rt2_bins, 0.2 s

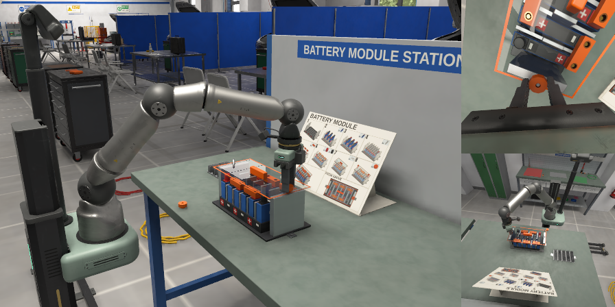R 508 -379 158, 0 0 -100, 89 46 0, 31. Base. Camera -237 -1271 634, 50 81 -31, 85 -53 -2

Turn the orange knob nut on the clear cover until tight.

0 128 128 128 128 128 48 255 128 128 128
